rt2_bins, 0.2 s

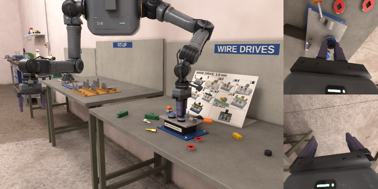R 406 -367 137, 4 1 -100, 65 -76 2, 94. L 412 377 114, -1 -1 -100, 72 -69 0, 24. Base. Camera 1516 223 442, -98 -4 -21, -3 100 -1

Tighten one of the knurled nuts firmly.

0 128 128 128 128 128 128 0 128 128 128 129 128 45 219 128 128 128
